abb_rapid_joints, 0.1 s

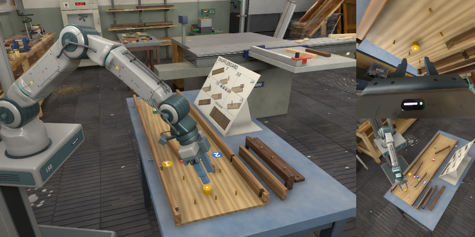R joints 3 47 -14 80 21 29 -15, 748 -140 931, 43 -8 -90, 19 98 0, 46. Torso joints 519. Base. Camera 761 -797 1419, -13 90 -42, 99 13 -3
MoveAbsJ [2.7,46.7,-14.4,80.0,21.0,29.5,-15.2], vmax, fine, tool0;
g_MoveTo 46.4;
Set_torso [519.0];
Set_base [0.0,0.0,0.0];

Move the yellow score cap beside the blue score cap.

MoveAbsJ [2.9,47.3,-14.1,80.1,21.1,28.8,-15.3], vmax, fine, tool0;
